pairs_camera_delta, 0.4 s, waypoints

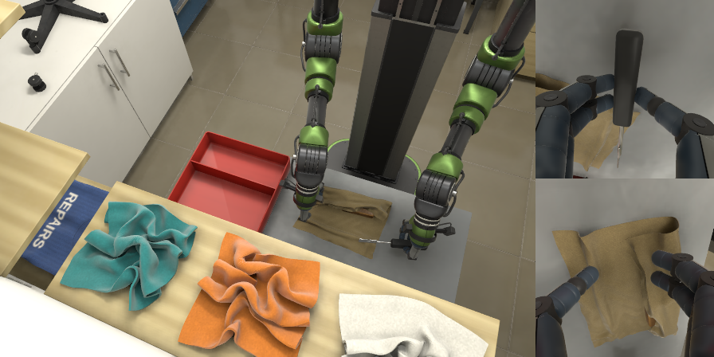R 135 76 1220, 22 27 94, 37 -91 18, 53, tips 0 -36 146, 12 35 147, -12 34 147. L 391 182 1134, -1 43 90, -11 90 -43, 16, tips 0 17 144, 12 -16 146, -12 -16 146. Base. Camera 1183, -8 -48 -88

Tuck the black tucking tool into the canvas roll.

R: position x=-12 y=+4 z=-6 rotation rx=-3.9 ry=+0.4 rz=+2.1 grip=-15 thumb thumb_x=+0 thumb_y=+10 thumb_z=-2 index index_x=+0 index_y=-9 index_z=-1 middle middle_x=+0 middle_y=-9 middle_z=-1 | L: position x=-47 y=-18 z=+17 rotation rx=+0.2 ry=+0.3 rz=+0.4 grip=-14 thumb thumb_x=+0 thumb_y=-19 thumb_z=-8 index index_x=+0 index_y=+18 index_z=-8 middle middle_x=+0 middle_y=+15 middle_z=-6 | base forward=+0 left=+0 turn_left=+0.0
